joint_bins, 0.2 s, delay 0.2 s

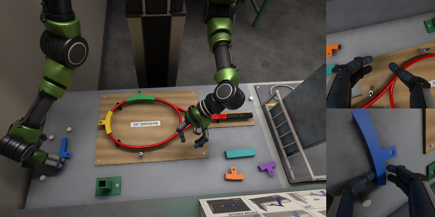R joints 34 13 57 -20 -64 -103, 442 -450 15, 8 34 -94, 22 91 35, 24, tips 0 -20 145, 12 22 146, -12 21 147. L joints -4 -17 105 47 -79 58, 421 100 142, 44 -16 -88, -34 -94 0, 34, tips 0 26 146, 12 -25 147, -12 -25 147. Torso joints 845. Base. Camera 629 -35 825, -46 5 -89, 7 100 2

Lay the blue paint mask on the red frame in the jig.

128 128 128 128 128 128 8 128 130 127 128 127 127 128 127 127 128 128 128 128 128 128 69 128 128 128 128 128 128 128 128 128 128 128 128 128
